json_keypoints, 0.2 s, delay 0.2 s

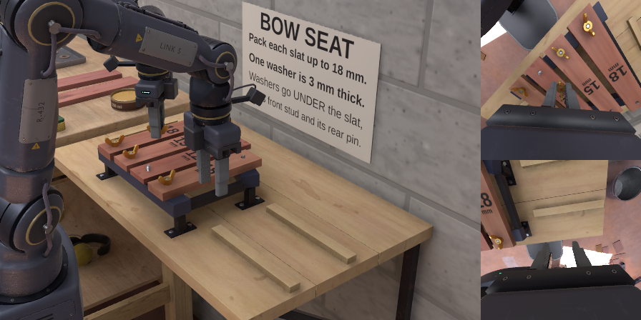R 385 -253 172, 0 0 -100, 0 -100 0, 45. L 426 31 158, 0 1 -100, 71 71 1, 16. Base. Camera -152 -1135 735, 50 74 -45, 83 -56 -1
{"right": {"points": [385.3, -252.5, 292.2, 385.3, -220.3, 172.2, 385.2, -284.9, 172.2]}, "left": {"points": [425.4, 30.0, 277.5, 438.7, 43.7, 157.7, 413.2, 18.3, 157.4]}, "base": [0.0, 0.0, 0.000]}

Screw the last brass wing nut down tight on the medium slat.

{"right": {"points": [385.4, -252.3, 292.1, 385.5, -220.1, 172.1, 385.5, -284.7, 172.1]}, "left": {"points": [382.6, -2.0, 258.8, 389.1, 5.9, 138.8, 376.3, -9.4, 138.8]}, "base": [0.1, 0.1, 0.000]}
